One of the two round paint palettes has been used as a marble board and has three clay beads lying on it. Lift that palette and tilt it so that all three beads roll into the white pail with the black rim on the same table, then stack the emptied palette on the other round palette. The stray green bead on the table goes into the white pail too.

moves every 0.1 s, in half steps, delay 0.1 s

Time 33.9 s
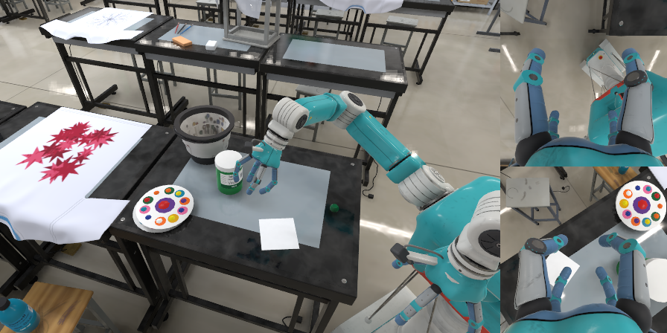C544 R503646387455583467498536593063t500461623i538500623m500538623r462500623e578627451 L579627302500600500452500588126t500573623i573500623m500427623r427500623e633600262

R566516515509462495500t500501500
R565516518508462498500i499500500m500499500r501500500
R565516518508462498500t500504499i493500499m500493499r506500499
R564516516509462495500t500501500i499500500m500499500r501500500
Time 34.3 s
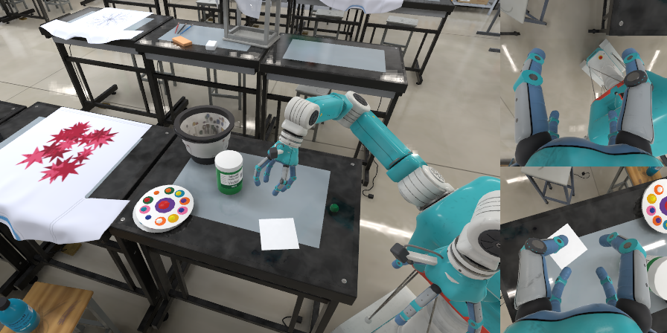C544 R517650390467586461472530591063t500462623i538500623m500538623r462500623e585631457 L579627302500600500452500588126t500573623i573500623m500427623r427500623e633600262

R564518516509464495500
R566518515507464496500i502500501m500502501r499500501
R566516515508462498500i501500500e522526519
R564514516510462497500t500501500i498500500m500499500r501500500e519524516
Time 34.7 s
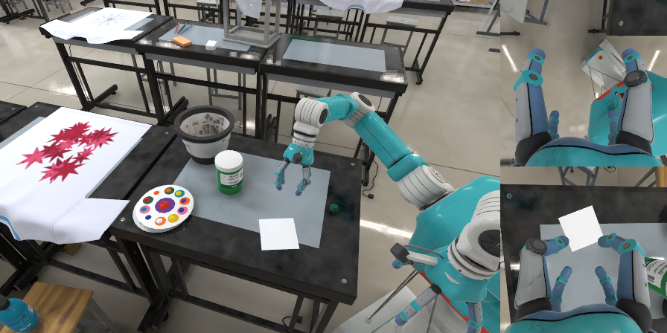C544 R531655394481589459449526582060t500463623i536500623m500536623r464500623e591634462 L579627302500600500452500588126t500573623i573500623m500427623r427500623e633600262

R564516516510462497500i499500500m500499500
R566518515509462495500i499500500m500498500
R566516515507462496500m500499500
R564516516507464496500t500501500i499500500m500499500
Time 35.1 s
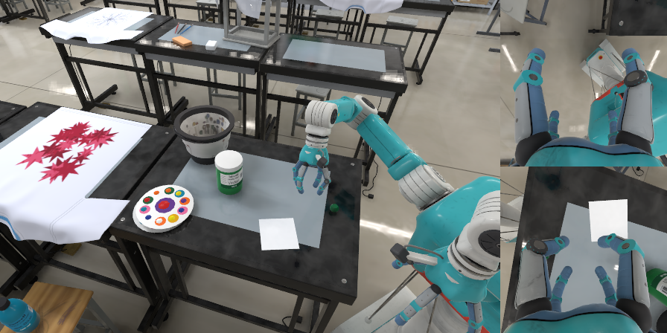C544 R546659397494592462428522565059t500464623i536500623m500536623r464500623e596639465 L579627302500600500452500588126t500573623i573500623m500427623r427500623e633600262

R564516516510464497500
R564516516510462497500m500499500
R564516514507464496500t500501500r501500500e517518508
R559514513507468496500e512522507
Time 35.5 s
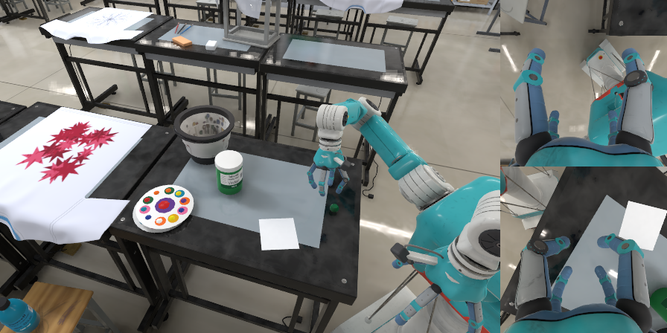C544 R560663400506595468412520544057t500465623i535500623m500535623r464500623e601642468 L579627302500600500452500588126t500573623i573500623m500427623r427500623e633600262

R544510509506474498500
R529506507504482499500
R514502505
hold
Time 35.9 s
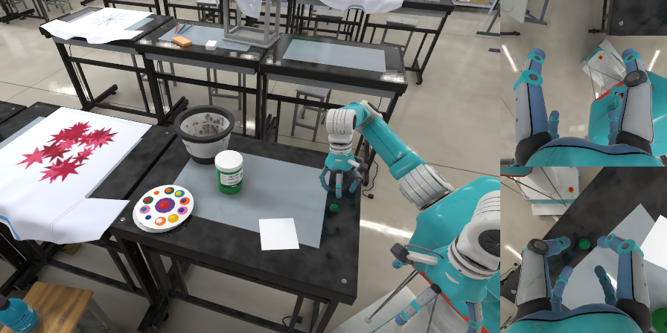C544 R570665402513596474406520527056t500465623i535500623m500535623r465500623e603646469 L579627302500600500452500588126t500573623i573500623m500427623r427500623e633600262

hold
hold
hold
R500508500
R500520500
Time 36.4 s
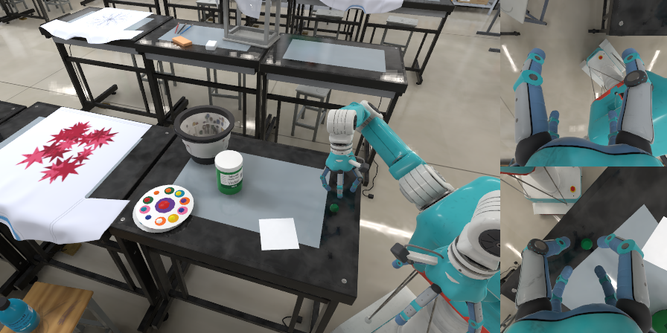C544 R570666403514596474406521526056t500465623i535500623m500535623r465500623e603646469 L579627302500600500452500588126t500573623i573500623m500427623r427500623e633600262

R498536501
R498550499500502500500
R498554499
R499550498
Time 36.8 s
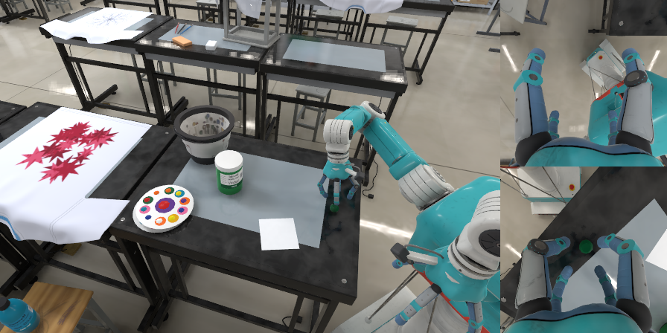C544 R570675402514596474406521527056t500465623i535500623m500535623r465500623e606647470 L579627302500600500452500588126t500573623i573500623m500427623r427500623e633600262

R501542498e506508500
R503532495e505510503
R503518495
R503510497
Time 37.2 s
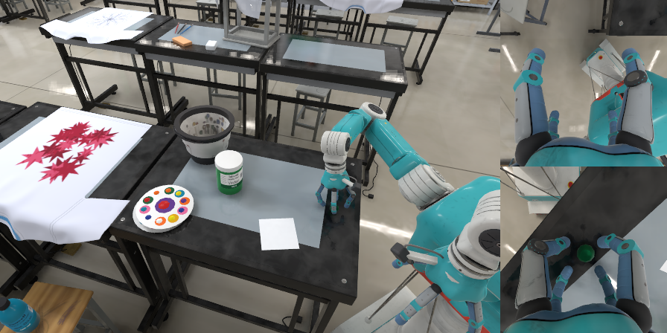C544 R570684402514596474406521527056t500465623i535500623m500535623r465500623e608648470 L579627302500600500452500588126t500573623i573500623m500427623r427500623e633600262

R502504499
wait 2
Rt500508500i492500500m500492500r508500500
Rt500512500i488500500m500488500r511500500
Rt500512500i488500500m500488500r511500500
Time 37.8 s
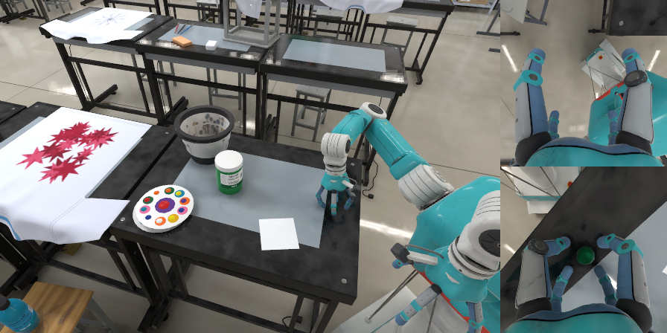C544 R570685401513596474406520527053t500467623i534500623m500533623r467500623e608648470 L579627302500600500452500588126t500573623i573500623m500427623r427500623e633600262

Rt500512500i488500500m500488500r511500500
Rt500512500i487500500m500488500r511500500
Rt500505500i489500500m500492500r511500500
Rt500502498i496500498m500496498r502500499
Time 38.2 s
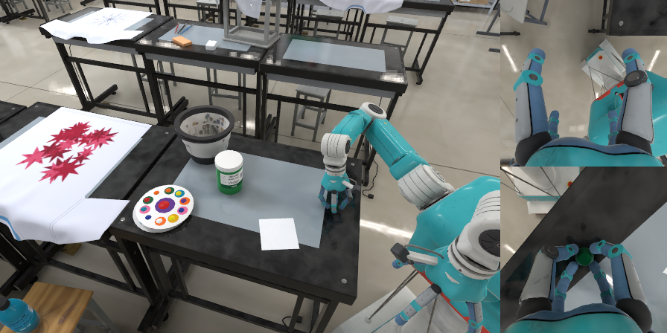C544 R570685401514596474406521527025t500482624i520500624m500520624r480500623e608648470 L579627302500600500452500588126t500573623i573500623m500427623r427500623e633600262

Rt500507496i490500494m500490494r506500496
Rt500511494i484500491m500484491r511500493
Rt500510495i486500492m500485492
Rt500508496i489500494m500488494r508500496
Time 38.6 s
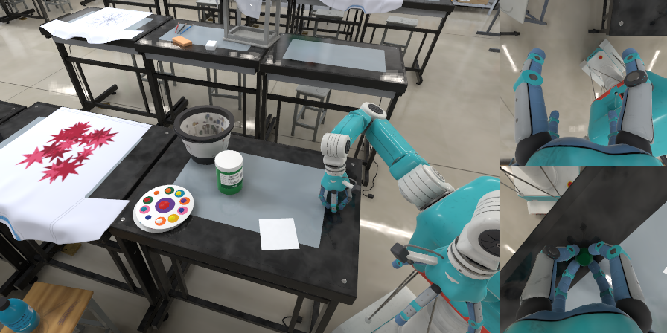C544 R570685401514596474406521527023t500483623i519500623m500519623r482500622e608648470 L579627302500600500452500588126t500573623i573500623m500427623r427500623e633600262

hold
Ri489500495
hold
hold
R502484499
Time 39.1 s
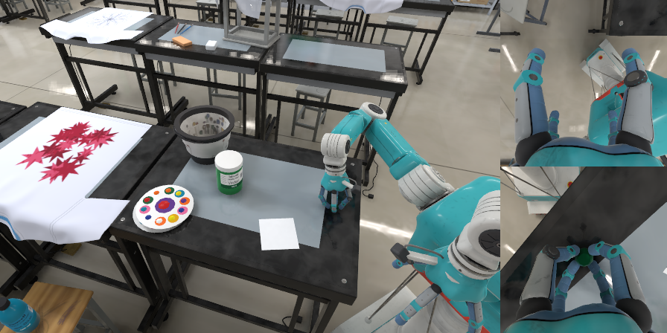C544 R570685401514596474406521527023t500483623i518500623m500519623r482500622e608648470 L579627302500600500452500588126t500573623i573500623m500427623r427500623e633600262

R500468500
R493452506498504501500
R485442512496512499500
R473442522494520500500
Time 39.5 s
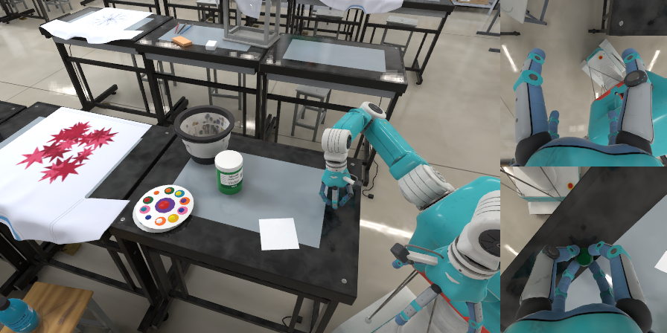C544 R569679402513596473406521528023t500483623i518500623m500519623r482500622e607648470 L579627302500600500452500588126t500573623i573500623m500427623r427500623e633600262

R460446529494528500500e498502501
R452452536492532500500e498506501
R448454539490534501500
R449456541490536501500
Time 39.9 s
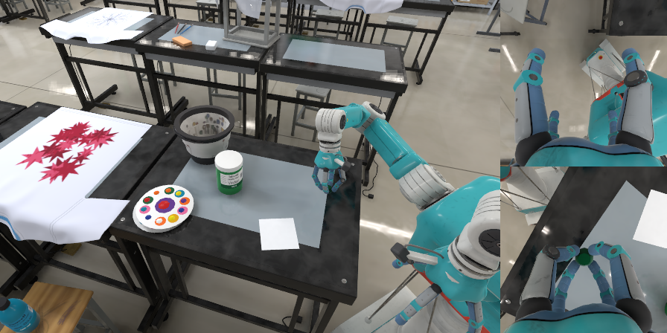C544 R561668407507594466413523545023t500483623i518500623m500519623r482500622e606648470 L579627302500600500452500588126t500573623i573500623m500427623r427500623e633600262

R448456539492536500500
R448454539492536500500
R448454539490536501500
R449456541490536501500e486494495
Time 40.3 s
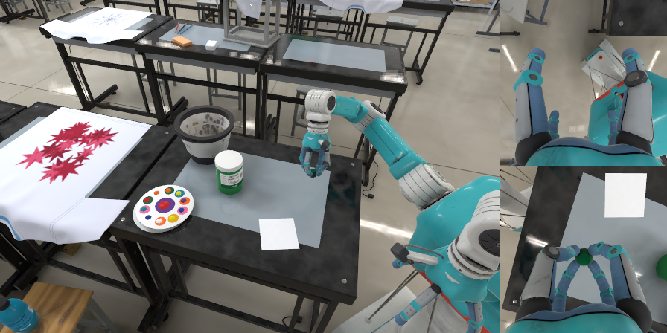C544 R549658416497591459428527564023t500483623i518500623m500519623r482500622e606646470 L579627302500600500452500588126t500573623i573500623m500427623r427500623e633600262

R449456541490536501500
R448456539490536501500
R448454539492538500500
R448456539492536502500
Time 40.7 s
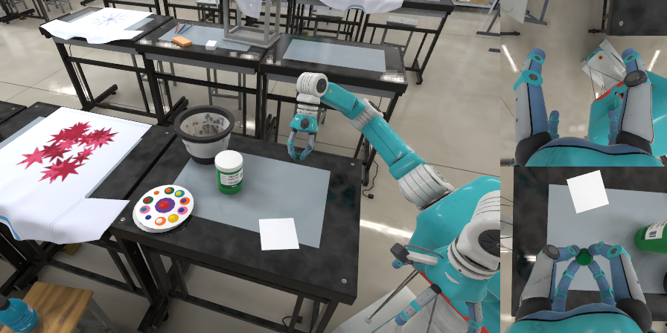C544 R537649424485588454448533579023t500483623i518500623m500519623r482500622e603643469 L579627302500600500452500588126t500573623i573500623m500427623r427500623e633600262

R447460539490536503500
R445468542491536505500r507500497
R443478542493536506500
R440488545496536507500
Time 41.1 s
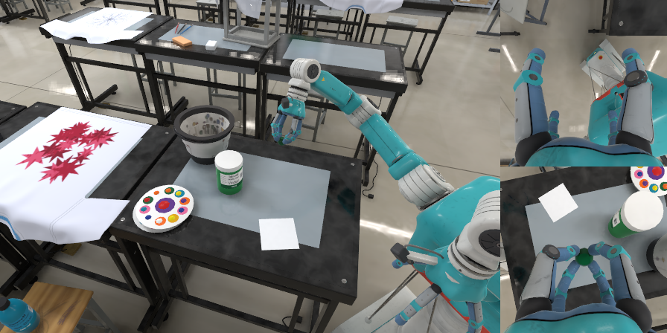C544 R525641433471584454471538588023t500483623i518500623m500519623r482500622e599639467 L579627302500600500452500588126t500573623i573500623m500427623r427500623e633600262

R438492546494536510500m500487494r508501496e484498494
R438494546494536510500
R438496546494536510500t500509496i487501494m500485493r510501496
R438498546496538509500t500510495i486501493m500484492r511501495
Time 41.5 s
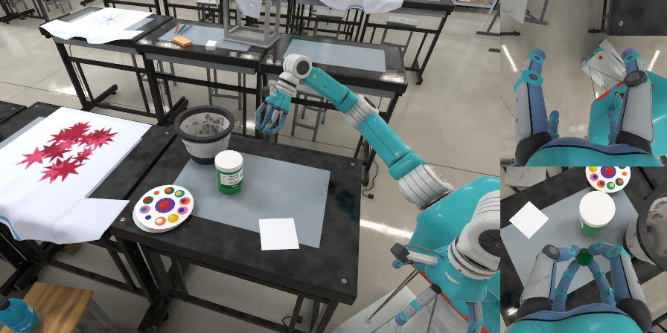C544 R511640443455580461493541591023t500483623i518500623m500519623r482500622e596638465 L579627302500600500452500588126t500573623i573500623m500427623r427500623e633600262

R438496546496536509500t500511495i485501493m500483492r512501495
R438496546496536509500i485501493
R438496546496536509500i485501493
R436496546494536510500i485501493
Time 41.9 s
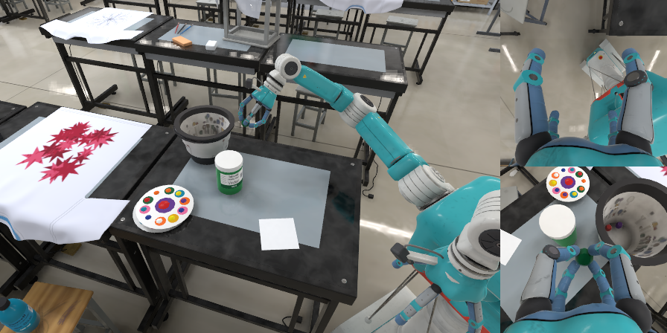C544 R497639453441576473515544589022t500483623i518500623m500519623r482500622e592635463 L579627302500600500452500588126t500573623i573500623m500427623r427500623e633600262

R436496546494536510500
R437496544494536510500
R437498544496536509500
R440504539496532507500
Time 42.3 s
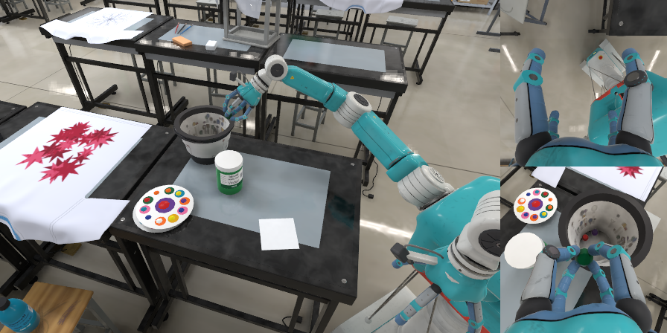C544 R483639463430571487535549580022t500483623i518500623m500519623r482500622e585631458 L579627302500600500452500588126t500573623i573500623m500427623r427500623e633600262

R444512532498526507500
R449526520499516504500
R455538510499508502500
R460544505t500509496i488501495m499485493r509501496
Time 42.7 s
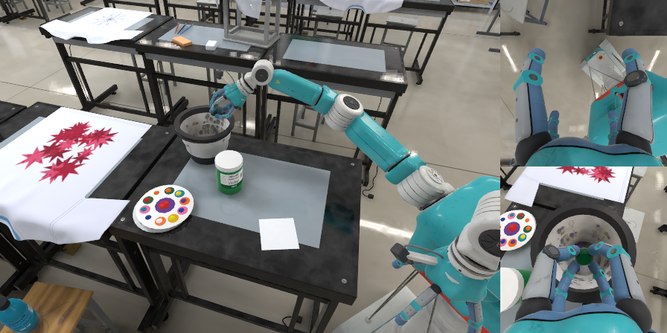C544 R470643470426567499547552571022t500483623i518500623m500519623r482500622e575630450 L579627302500600500452500588126t500573623i573500623m500427623r427500623e633600262

R466542503t500507496i490501496m499487494r507501497
R476530502i490501496r507501497
R484518502i490501495r507501497
R492506502i490501495m499488494r507501497
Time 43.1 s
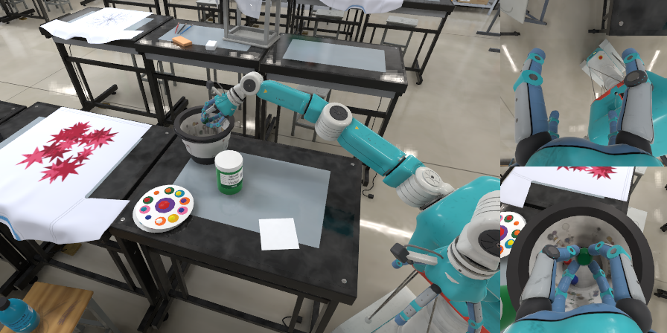C544 R462652471426567500547553570023t500483623i518500623m500519623r482500622e567633442 L579627302500600500452500588126t500573623i573500623m500427623r427500623e633600262

hold
R502496499
hold
hold
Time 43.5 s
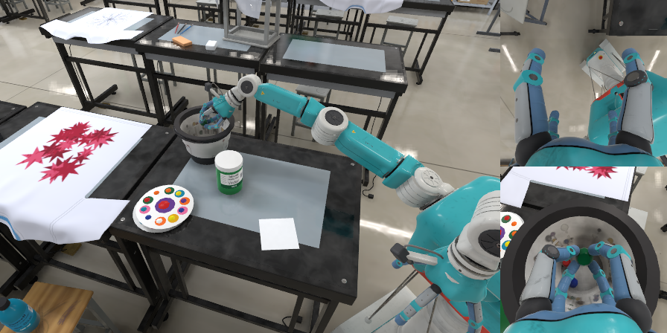C544 R461653471426567500547553570023t500483622i518500623m500519623r482500622e564634440 L579627302500600500452500588126t500573623i573500623m500427623r427500623e633600262

hold
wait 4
Rt500507498i492501497m499489496r505501498
Rt500506498i493501497m499490496r504501498
Rt500503499i496501499m500495498r502501499
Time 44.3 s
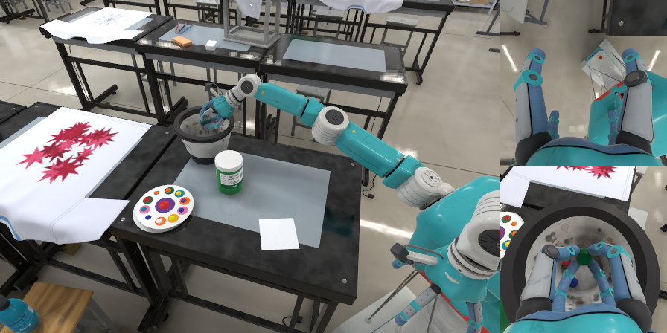C544 R461653471426567500547553570023t500483623i518500623m500519623r482500622e564634440 L579627302500600500452500588126t500573623i573500623m500427623r427500623e633600262

Rt500500499i499500500m500499500r501500500
Rt500499500i501500500m500501500r499500500
Rt500497500i503500500m500502500r497500500
Rt500496499i504500499m500504499r496500499
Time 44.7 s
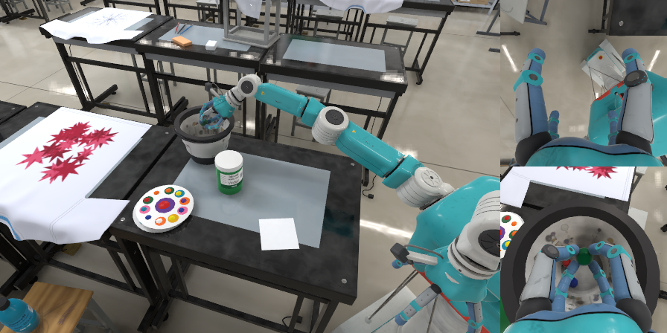C544 R461653471426567500547553570025t500482623i520500623m500520623r481500623e564634440 L579627302500600500452500588126t500573623i573500623m500427623r427500623e633600262

Rt500496500r496500500
Rt500496500i503500500m500503500
Rr497500501
R502492501t500497501i503500501m500502501r497500501
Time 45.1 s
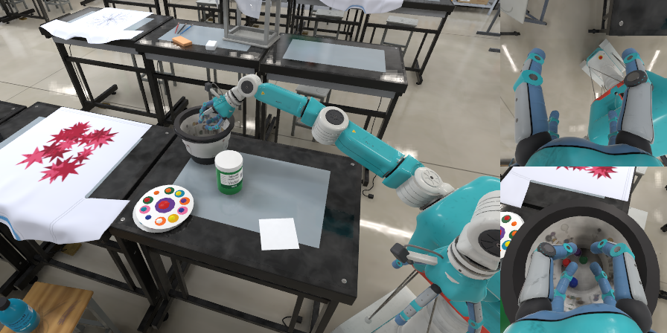C544 R461653471426567500547553570033t500477623i523500622m500524622r477500622e564634440 L579627302500600500452500588126t500573623i573500623m500427623r427500623e633600262

R506486500t500498500
R515472500t500496500i504500500m500504500r496500500
R525452501t500497500r497500500
R534436501t500495500i505500500m500506500r495500500
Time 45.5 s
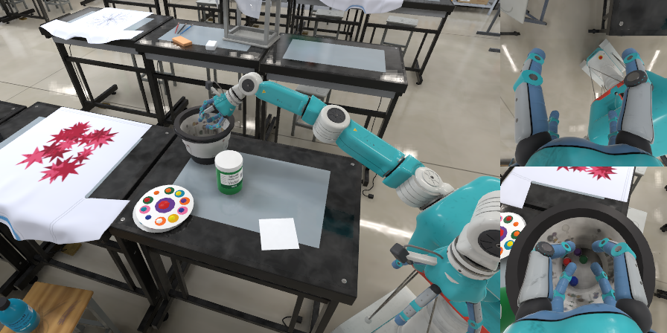C544 R462651471426567500547553570038t500474623i526500623m500526623r474500623e566633441 L579627302500600500452500588126t500573623i573500623m500427623r427500623e633600262

R537426500r496500500
R539422500t500494500i507500500m500506500r494500500
R541420499i505500500r495500500
R537430500t500496500i505500500m500504500r495500500
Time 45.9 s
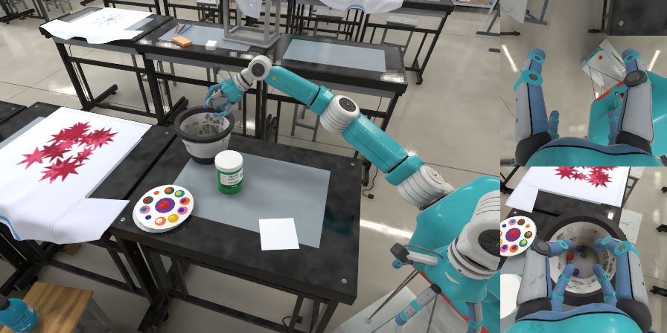C544 R470636471426567500548553570049t500469623i531500623m500531623r469500623e572627445 L579627302500600500452500588126t500573623i573500623m500427623r427500623e633600262

R527450501m500503500
R517470502
hold
R502494499
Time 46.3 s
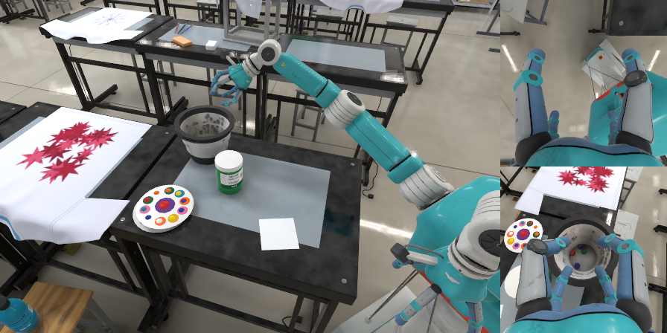C544 R476625471426567500548553570057t500465623i535500623m500535623r465500623e575623445 L579627302500600500452500588126t500573623i573500623m500427623r427500623e633600262

hold
hold
hold
hold
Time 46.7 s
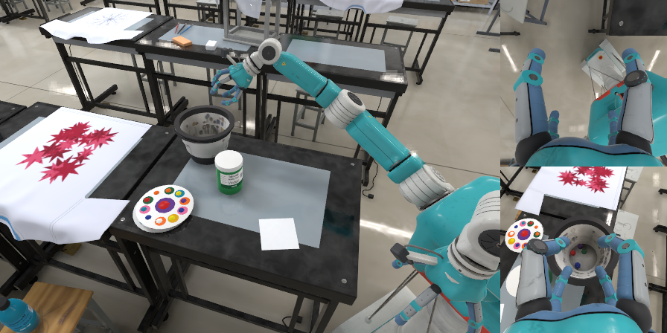C544 R476624471426567500548553570058t500465623i536500623m500536623r464500623e574623445 L579627302500600500452500588126t500573623i573500623m500427623r427500623e633600262

hold
hold
hold
hold
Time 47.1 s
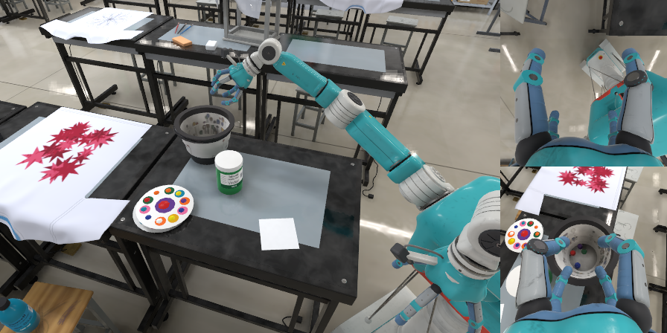C544 R476624471426567500548553570058t500465623i536500623m500536623r464500623e574623445 L579627302500600500452500588126t500573623i573500623m500427623r427500623e633600262

hold
hold
hold
hold
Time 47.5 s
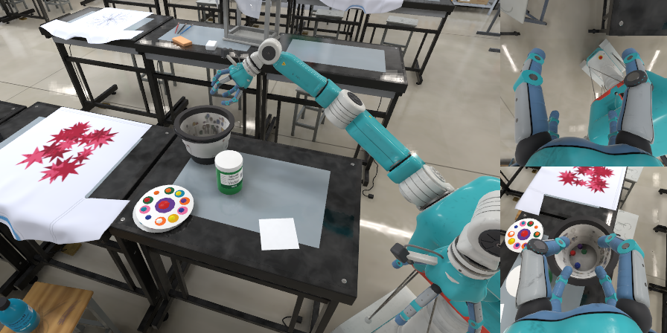C544 R476624471426567500548553570058t500465623i536500623m500536623r464500623e574623445 L579627302500600500452500588126t500573623i573500623m500427623r427500623e633600262

done
